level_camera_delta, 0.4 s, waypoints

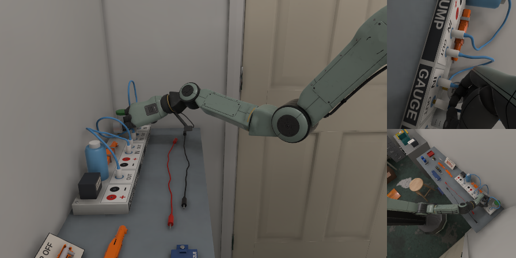R -223 398 1050, -55 46 69, -79 -1 -62, 0, tips 22 45 128, 25 64 130, 8 53 80, -13 51 70. Base. Camera 467, 0 37 93, 100 0 0

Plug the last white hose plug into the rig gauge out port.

R502529499499499498501t503520489i504481488m500501498r500500500 B500500500
